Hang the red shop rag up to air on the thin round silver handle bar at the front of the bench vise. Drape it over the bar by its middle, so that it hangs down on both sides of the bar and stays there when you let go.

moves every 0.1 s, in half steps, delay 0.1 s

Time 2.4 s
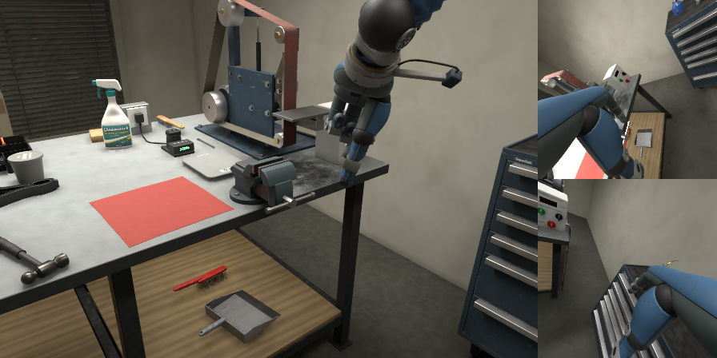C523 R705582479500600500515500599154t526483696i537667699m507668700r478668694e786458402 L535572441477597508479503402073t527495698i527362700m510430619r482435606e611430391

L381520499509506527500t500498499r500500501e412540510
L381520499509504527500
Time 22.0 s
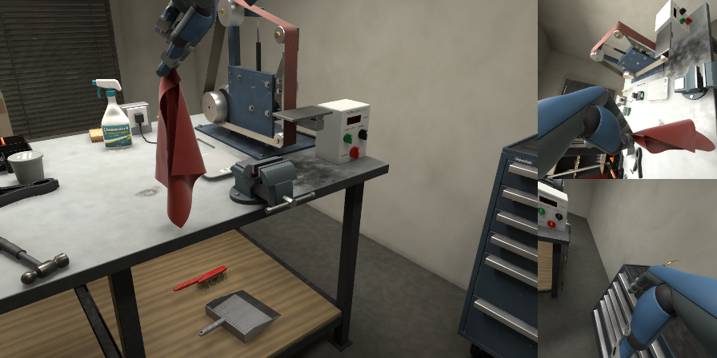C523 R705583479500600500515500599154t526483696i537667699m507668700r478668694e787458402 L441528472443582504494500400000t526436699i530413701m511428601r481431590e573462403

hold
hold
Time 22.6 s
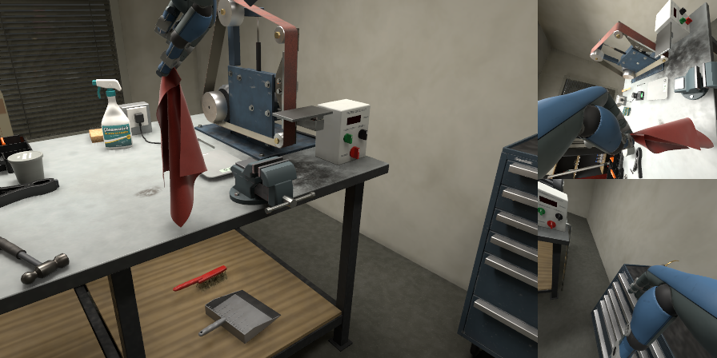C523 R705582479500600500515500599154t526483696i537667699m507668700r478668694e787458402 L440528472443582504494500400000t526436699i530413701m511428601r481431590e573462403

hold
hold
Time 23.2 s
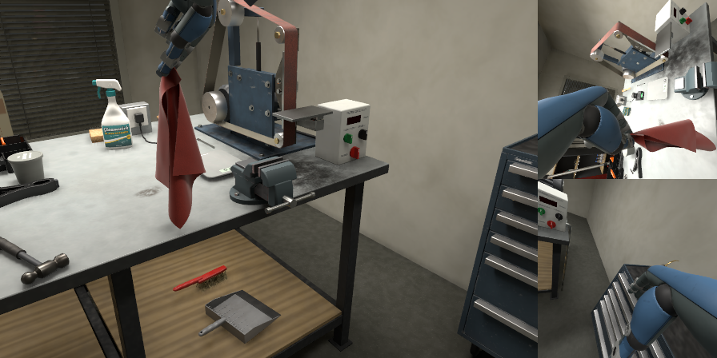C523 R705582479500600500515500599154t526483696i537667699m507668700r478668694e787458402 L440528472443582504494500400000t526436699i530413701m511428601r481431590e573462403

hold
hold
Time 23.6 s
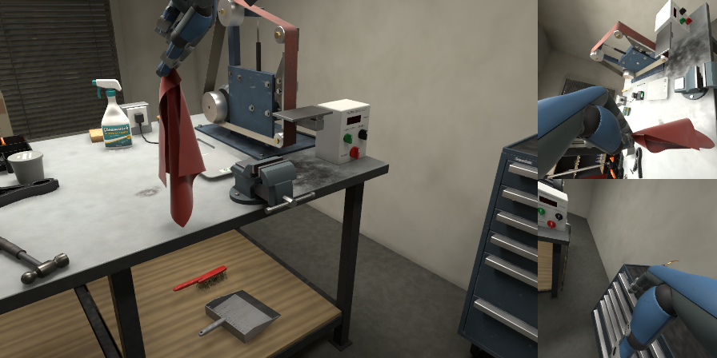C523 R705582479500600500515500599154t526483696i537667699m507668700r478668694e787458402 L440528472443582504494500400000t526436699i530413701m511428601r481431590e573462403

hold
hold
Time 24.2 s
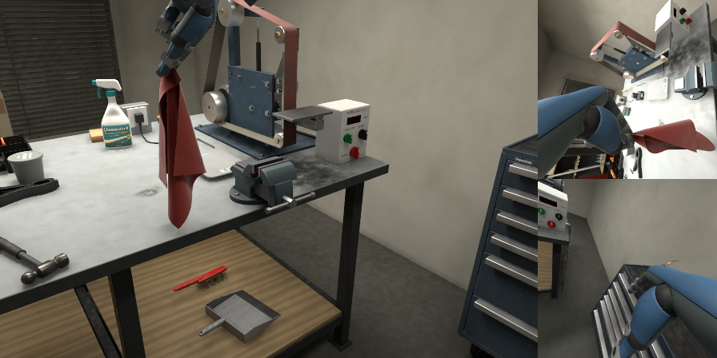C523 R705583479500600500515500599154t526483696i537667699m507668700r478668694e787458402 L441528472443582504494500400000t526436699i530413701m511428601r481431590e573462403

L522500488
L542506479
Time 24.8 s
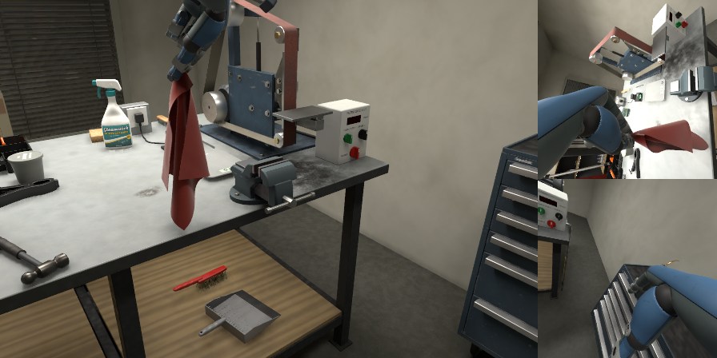C523 R705583479500600499515501599154t526483696i537667699m507668700r478668694e787458402 L449530468442582505494501400000t526436699i530413701m511428601r481431590e583453402

L587542461
L578556467
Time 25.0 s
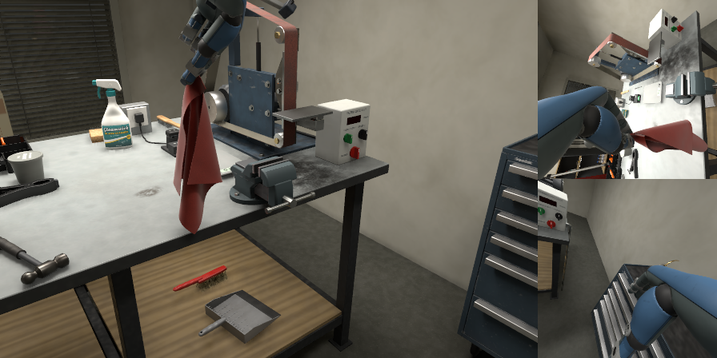C523 R705582479500600499515500599154t526483696i537667699m507668700r478668694e787458402 L457532465442581505494501400000t526436699i530413701m511428601r481431590e589448401

L561574475
L547588483e498512511
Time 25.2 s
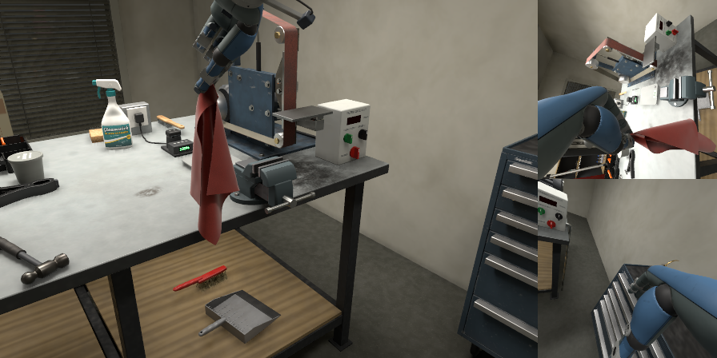C523 R705582479500600499515500599154t526483696i537667699m507668700r478668694e786458402 L464536462442581505494501400000t526436699i530413701m511428601r481431590e594444401

L532604492
L522610500
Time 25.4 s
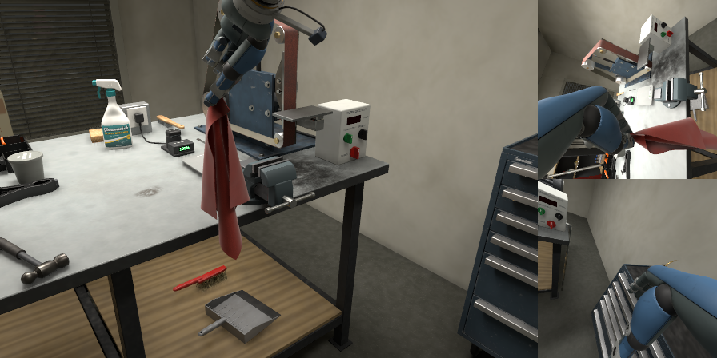C523 R705583479500600500515500599154t526483696i537667699m507668700r478668694e786458402 L468544460442581504494501400000t526436699i530413701m511428601r481431590e596443401

L516612508
L514608519
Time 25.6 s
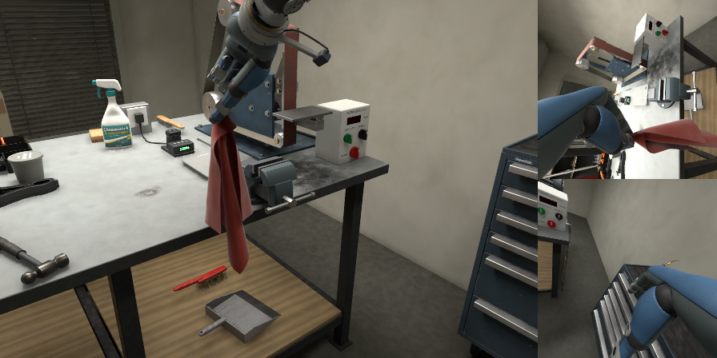C523 R705583479500600500515500599154t526483696i537667699m507668700r478668694e786458402 L470553460442582504494500400000t526436699i530413701m511428601r481431590e594445401

L516600527
L518590535
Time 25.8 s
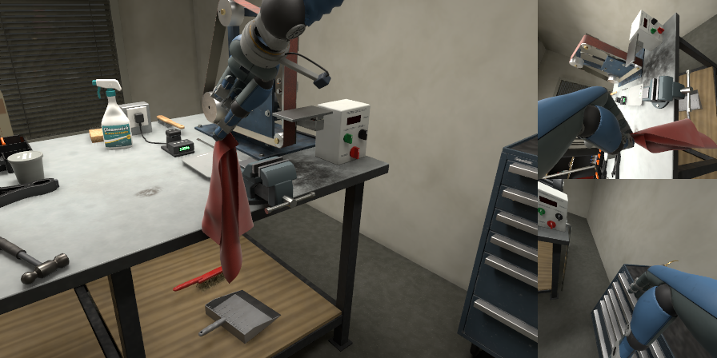C523 R705582479500600500515500599154t526483696i537667699m507668700r478668694e786458402 L471563462443582503494500400000t526436699i530413701m511428601r481431590e592449404

L523576541
L531562544
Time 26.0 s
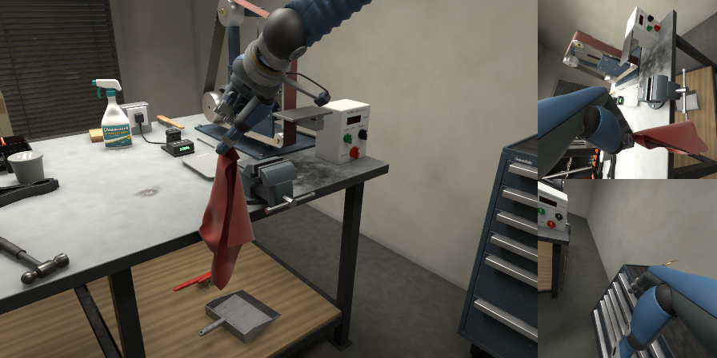C523 R705583479500600500515500599154t526483696i537667699m507668700r478668694e786458402 L472572465443582503494500400000t526436699i530413701m511428601r481431590e590453406

L543546544502502501500
L553532544
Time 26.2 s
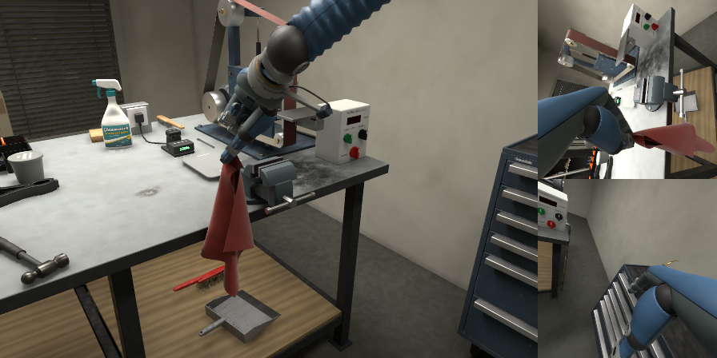C523 R705583479500600500515500599154t526483696i537667699m507668700r478668694e786458402 L474578469443582503494499400000t526436699i530413701m511428601r481431590e589456409

L564518541
L572508540
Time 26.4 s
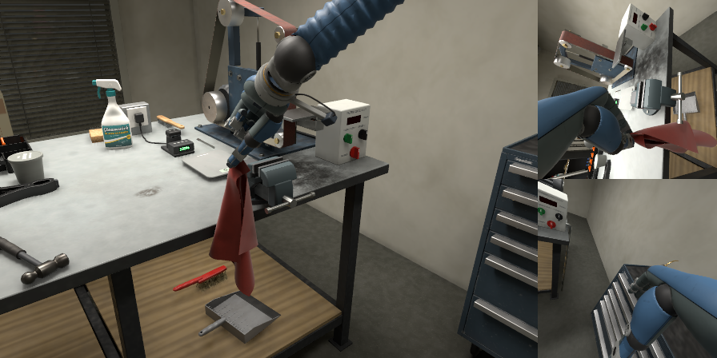C523 R705583479500600500515500599154t526483696i537667699m507668700r478668694e786458402 L477582473443582503494500400000t526436699i530413701m511428601r481431590e592458412

L579502537502502497500
L580502531503500495500
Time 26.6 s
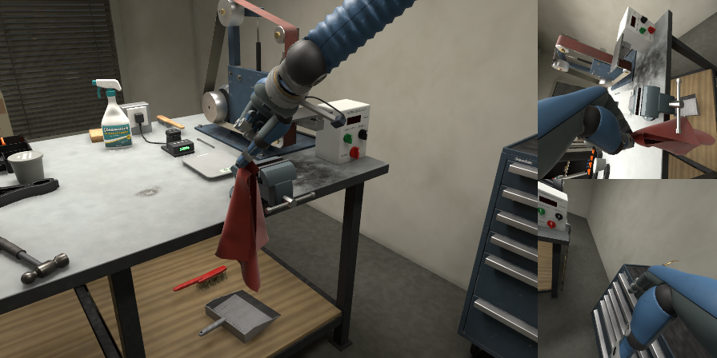C523 R705582479500600500515500599154t526483696i537667699m507668700r478668694e786458402 L485583477443582504494500400000t526436699i530413701m511428601r481431590e598457415

L580504523504500493500
L581504514507502490500
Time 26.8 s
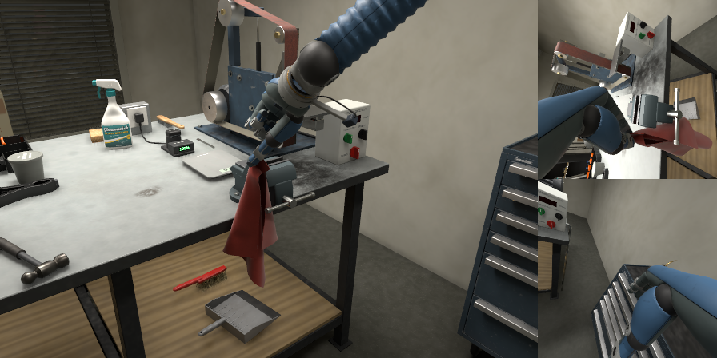C523 R705583479500600500515500599154t526483696i537667699m507668700r478668694e786458402 L490584480443582504494501400000t526436699i530413701m511428601r481431590e600457416

L582506503508502488500
L581506493509502487500
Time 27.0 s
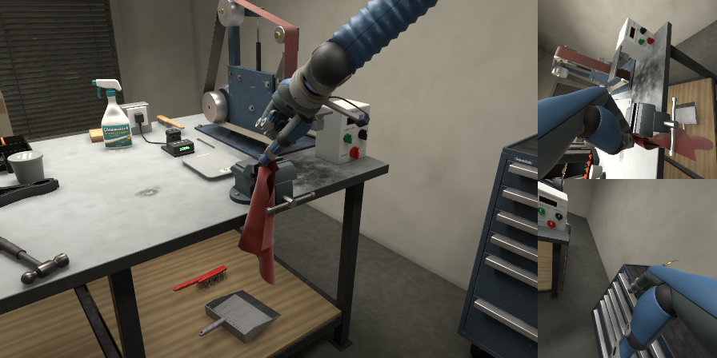C523 R705583479500600500515500599154t526483696i537667699m507668700r478668694e786458402 L496584481445583506494503400000t526436699i530414701m511428601r481431590e604456416

L577508481508502484500
L570510469507502485500
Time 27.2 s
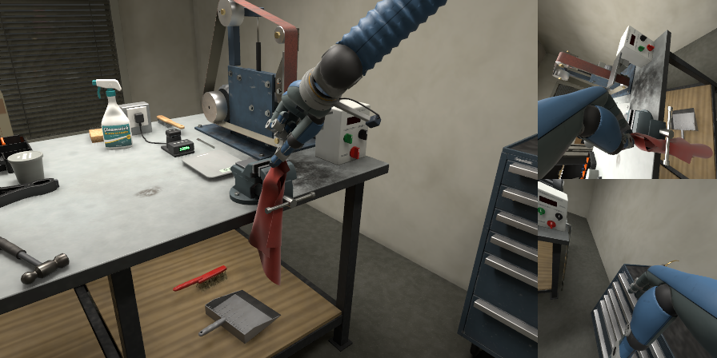C523 R705583479500600500515500599154t526483696i537667699m507668700r478668694e786458402 L503585482448585508493506400000t526437699i530414701m511428601r481431590e607454416

L564512456507502485500
L561514447506502487500
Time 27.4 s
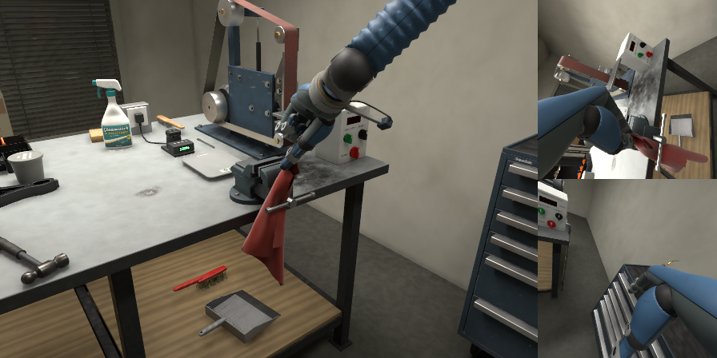C523 R705583479500600500515500599154t526483696i537667699m507668700r478668694e786458402 L510586480451587511493508401000t526437699i530414701m511428601r481431590e608452415

L555520438505500489500
L550526437504500491500
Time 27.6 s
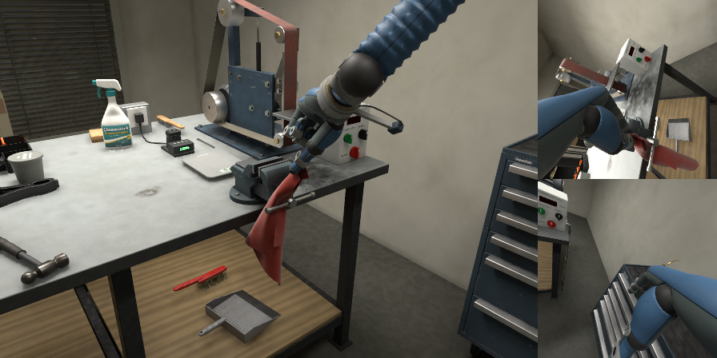C523 R705583479500600500515500599154t526483696i537667699m507668700r478668694e786458402 L515588476454588513493511401000t526437699i530414701m511428601r481431590e609450413

L543534437503500492500
L538544441
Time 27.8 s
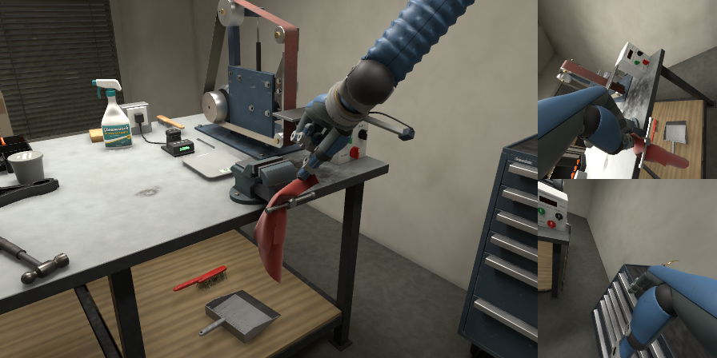C523 R705582479500600500515500599154t526483696i537667699m507668700r478668694e786458402 L519590471456589515493513401000t526437699i530414701m511428601r481431590e609450413

L532554447499500494500
L526564453
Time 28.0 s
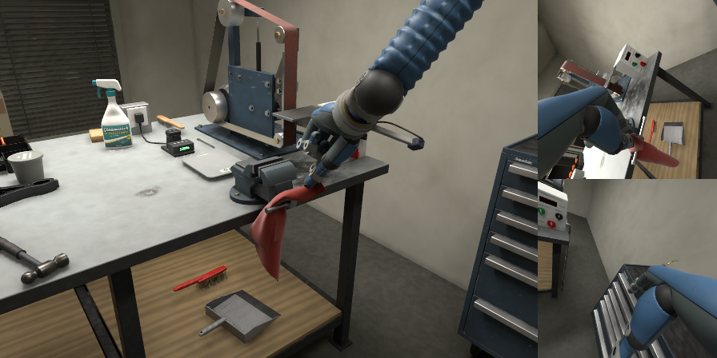C523 R705582479500600500515500599154t526483696i537667699m507668700r478668694e786458402 L523593466457589516493514401000t526437699i530414701m511428601r481431590e608450413

L519570460
L515574467
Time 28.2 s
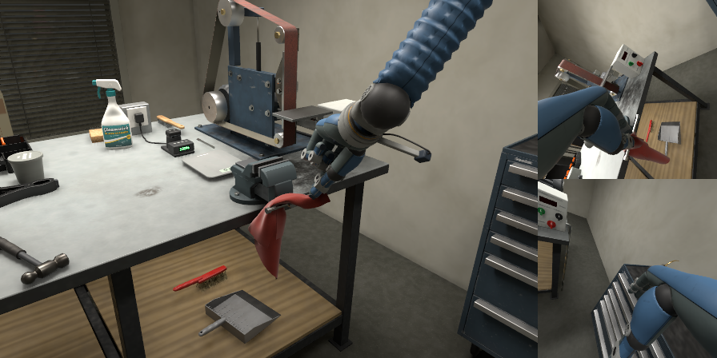C523 R705582479500600500515500599154t526483696i537667699m507668700r478668694e786458402 L525598462458589516494514401000t526437699i530414701m511428601r481431590e607453415

L509576475
L503576481
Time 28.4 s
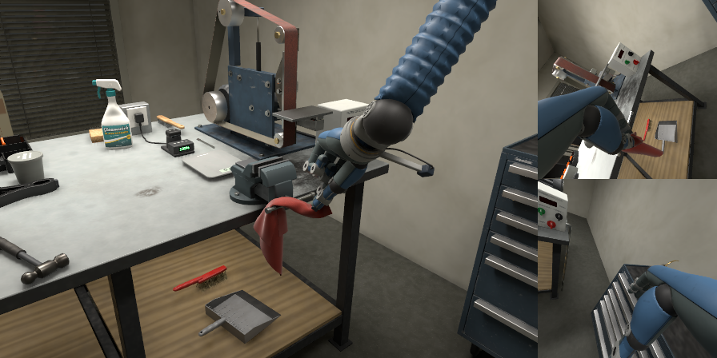C523 R705583479500600500515500599154t526483696i537667699m507668700r478668694e786458402 L526605459458590515494514401000t526437699i530414701m511428601r481431590e605457418

L498574489
L492570495
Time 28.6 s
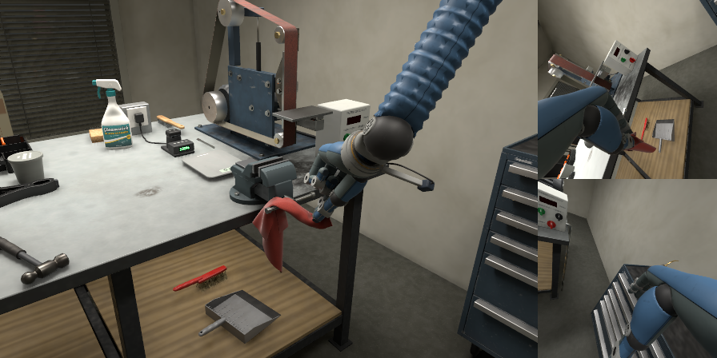C523 R705582479500600500515500599154t526483696i537667699m507668700r478668694e786458402 L527612458458590515494514401000t526437699i530414701m511428601r481431590e602463421

L491564499e468568527
L489556502e472566525
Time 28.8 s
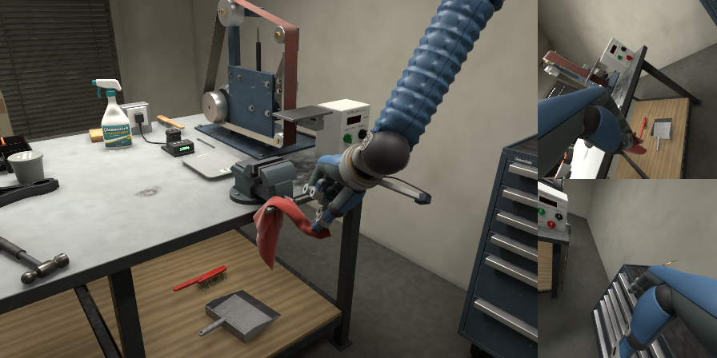C523 R705582479500600500515500599154t526483696i537667699m507668700r478668694e786458402 L526619457459590515494513401000t526437699i530414701m511428601r481431590e599468423

L490544505e477558521
L490534505
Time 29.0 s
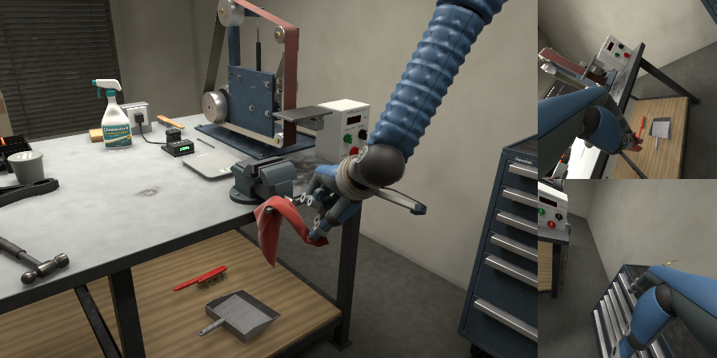C523 R705582479500600500515500599154t526483696i537667699m507668700r478668694e786458402 L525624458459590515494513401000t526437699i530414701m511428601r481431590e597473425

L493520503
hold
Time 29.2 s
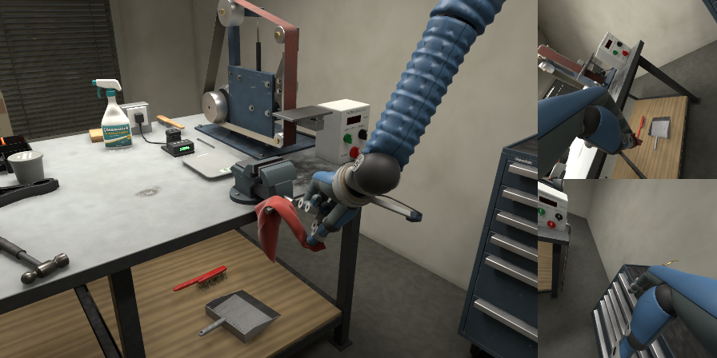C523 R705582479500600500515500599154t526483696i537667699m507668700r478668694e786458402 L524628458459590515494513401000t526437699i530414701m511428601r481431590e595477426

hold
hold
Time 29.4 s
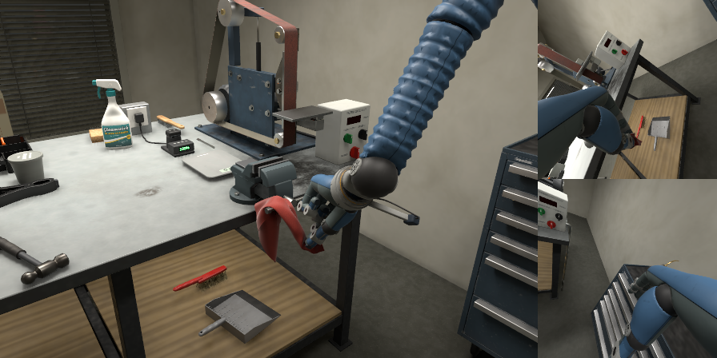C523 R705583479500600500515500599154t526483696i537667699m507668700r478668694e786458402 L523629459459590515494513401000t526437699i530414701m511428601r481431590e594478427

hold
hold
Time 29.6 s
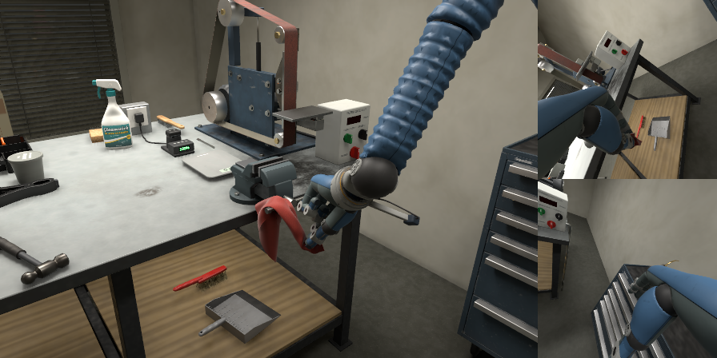C523 R705582479500600500515500599154t526483696i537667699m507668700r478668694e786458402 L523629459459590515494513401000t526437699i530414701m511428601r481431590e594478427

L502494497
L503492495
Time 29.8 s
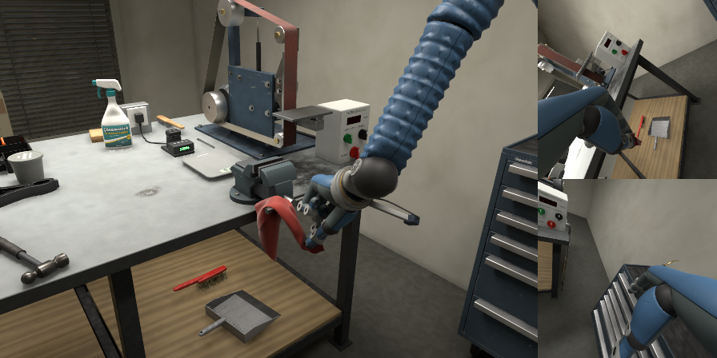C523 R705583479500600500515500599154t526483696i537667699m507668700r478668694e786458402 L523629459459590515494513401000t526437699i530414701m511428601r481431590e594478427

hold
hold
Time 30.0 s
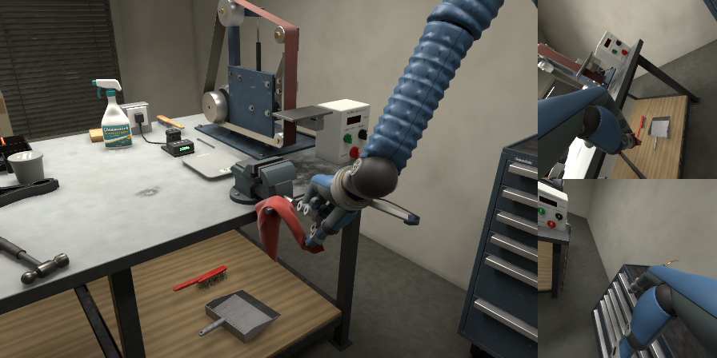C523 R705583479500600500515500599154t526483696i537667699m507668700r478668694e786458402 L523629459459590515494513401000t526437699i530414701m511428601r481431590e594478426

hold
hold
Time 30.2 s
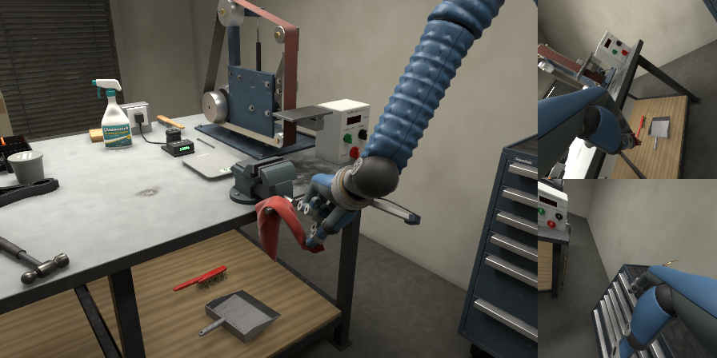C523 R705583479500600500515500599154t526483696i537667699m507668700r478668694e786458402 L523629459459590515494513401000t526437699i530414701m511428601r481431590e595478426

hold
Lt501502500i501497501
Lt500507501
Lt500507501i501497501
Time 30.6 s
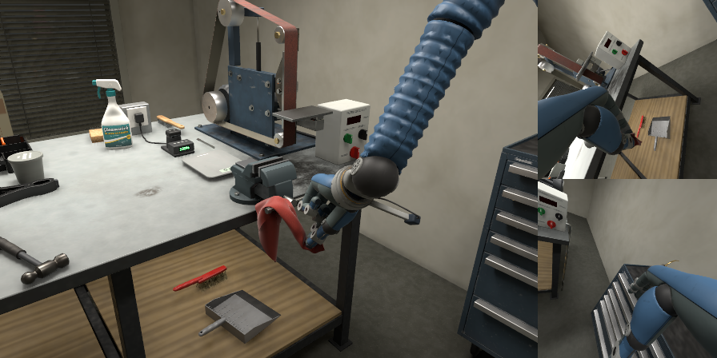C523 R705583479500600500515500599154t526483696i537667699m507668700r478668694e786458402 L523629459459590515494513401000t526438699i531412702m511428601r481431590e595478426

Lt499508501i501497501
Lt499508501i501497501
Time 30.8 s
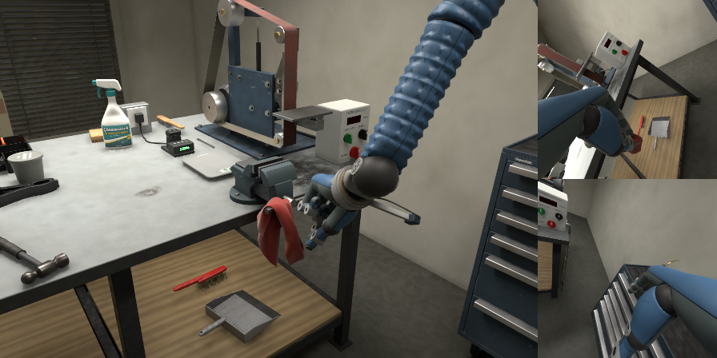C523 R705583479500600500515500599154t526483696i537667699m507668700r478668694e786458402 L523629459459590515494513401000t526443700i531411702m511428601r481431590e595478426

Lt499508501i501497501
Lt499508501i501497501
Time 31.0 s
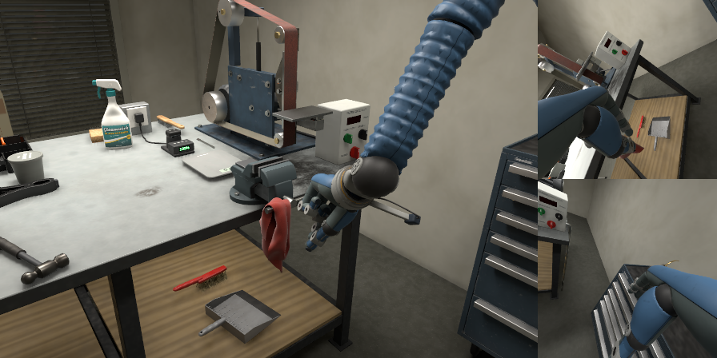C523 R705583479500600500515500599154t526483696i537667699m507668700r478668694e786458402 L523629459459590515494513401003t525447700i532409703m511428601r481431590e595478426

Lt499508501i501497501
Lt499507500i501497501
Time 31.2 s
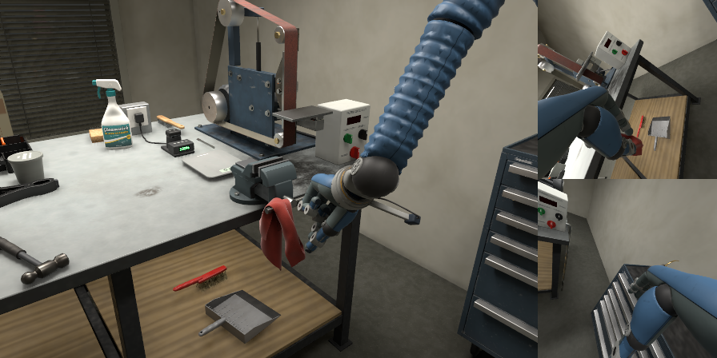C523 R705583479500600500515500599154t526483696i537667699m507668700r478668694e786458402 L523629459459590515494513401010t524453701i533407703m511428601r481431590e595478426

Lt499506500i501497501
Lt499506500i501497501
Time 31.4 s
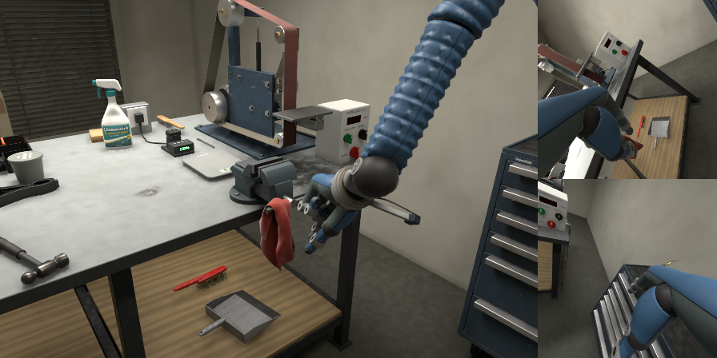C523 R705583479500600500515500599154t526483696i537667699m507668700r478668694e786458402 L523629459459590515494513401014t524457701i533405703m511428601r481431590e595478426

Lt499507500i502497501
Lt499507500
